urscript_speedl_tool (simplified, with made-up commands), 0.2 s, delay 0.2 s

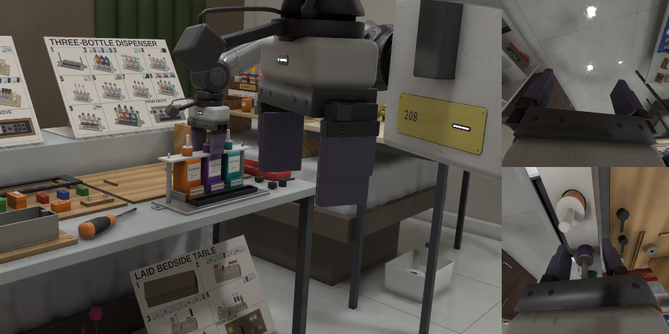R -93 276 1365, 0 100 0, -73 0 68, 52. L 50 106 444, 0 100 0, -38 0 93, 94. Base. Camera 400, 1 23 97, 100 -4 0

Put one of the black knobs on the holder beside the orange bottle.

right: speedl(in_tool([-0.069, -0.022, -0.144, 0.00, 0.00, 0.04]), a=5)
right: rq_move(161)
left: speedl(in_tool([0.000, 0.000, 0.000, 0.00, 0.00, 0.00]), a=5)
left: rq_move(0)
set_base([0.000, 0.000, 0.00])
